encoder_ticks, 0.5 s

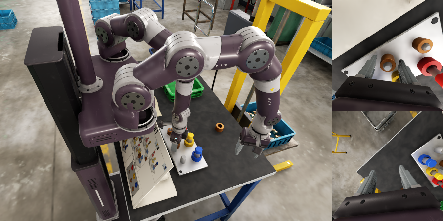R joints 14 52 19 83 -1 25 -74, 483 -301 980, 0 -1 -100, -87 50 -1, 63. L joints -52 68 28 82 -10 1 20, 275 -84 833, 1 0 -100, 66 75 0, 60. Torso joints 897. Base. Camera -13 -616 1660, 27 66 -70, 94 -33 5
2213,2643,2269,2991,2036,2333,1209,63,1457,2824,2371,2978,1938,2062,2278,60,897,0,0,2048

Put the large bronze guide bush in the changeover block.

2212,2643,2269,2990,2035,2334,1210,63,1492,2715,2324,3106,2089,2085,2120,63,897,0,0,2048
